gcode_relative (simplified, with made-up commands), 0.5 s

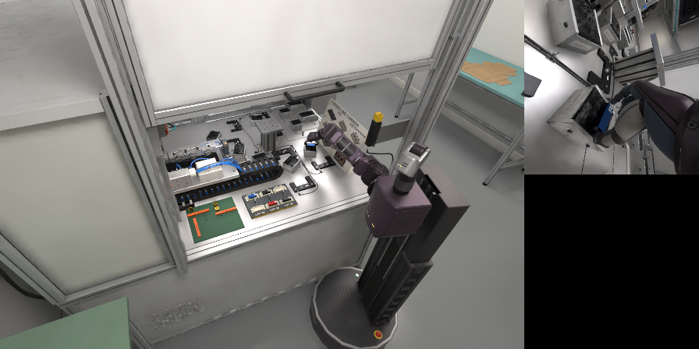R 193 -755 82, -6 -41 -91, 98 -20 3, 40, tips 13 3 104, 13 75 105, 5 36 62, -9 34 56, -18 32 50. Base. Camera 648 715 1252, -7 -72 -69, -100 10 0

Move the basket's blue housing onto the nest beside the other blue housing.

G91 G1 X0.2 Y-0.3 Z-2.0 A0.0 B0.0 C0.0 S31.1
M100 (thumb) -0.1 6.3 0.0
M100 (index) 0.0 -5.2 0.0
